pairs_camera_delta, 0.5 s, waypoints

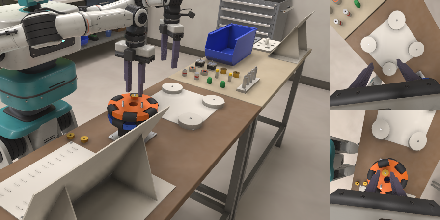R -108 -72 1127, -6 87 48, 90 25 -35, 37. L 17 -207 1352, -6 88 48, 45 45 -77, 87. Base. Camera 1520, 6 -87 -48

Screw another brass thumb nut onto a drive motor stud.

R: position x=-39 y=-1 z=-24 rotation rx=+2.2 ry=-33.8 rz=-18.7 | L: position x=+0 y=+0 z=+0 | base forward=+0 left=+0 turn_left=+0.0
